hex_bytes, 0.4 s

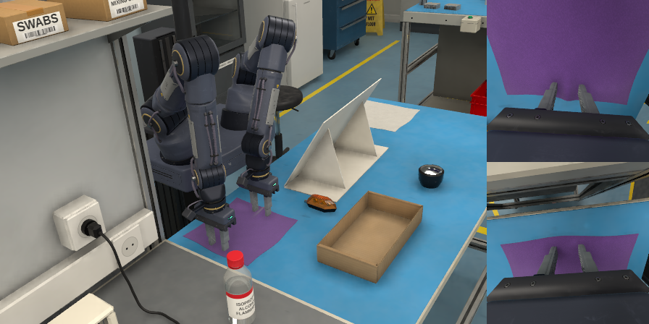R -142 867 1160, 0 100 0, -78 0 63, 38. L -16 867 1316, 0 100 0, -78 0 63, 38. Base. Camera 880, -4 47 88, 100 8 0

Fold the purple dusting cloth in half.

7FC7F87FF7F98037E7B558037FB8017FC7F97FFB74800800800
